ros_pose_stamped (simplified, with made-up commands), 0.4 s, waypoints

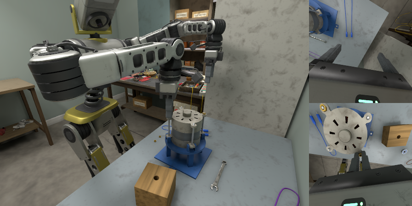R 432 -100 191, -1 0 -100, 21 -98 0, 9. L 518 194 259, 0 0 -100, 0 100 0, 110. Base. Camera 592 -541 426, -41 83 -39, 90 43 -2
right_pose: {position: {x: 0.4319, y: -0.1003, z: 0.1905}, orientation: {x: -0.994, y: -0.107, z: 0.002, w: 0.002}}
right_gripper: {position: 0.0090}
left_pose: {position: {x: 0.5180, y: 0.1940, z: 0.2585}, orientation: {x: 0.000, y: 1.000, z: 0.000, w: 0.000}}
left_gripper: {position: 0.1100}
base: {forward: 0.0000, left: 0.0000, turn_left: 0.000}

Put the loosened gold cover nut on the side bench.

right_pose: {position: {x: 0.4318, y: -0.1001, z: 0.1906}, orientation: {x: -0.840, y: -0.543, z: 0.000, w: 0.000}}
right_gripper: {position: 0.0000}
left_pose: {position: {x: 0.5178, y: 0.1940, z: 0.2587}, orientation: {x: 0.000, y: 1.000, z: 0.000, w: 0.000}}
base: {forward: -0.0002, left: 0.0000, turn_left: 0.000}
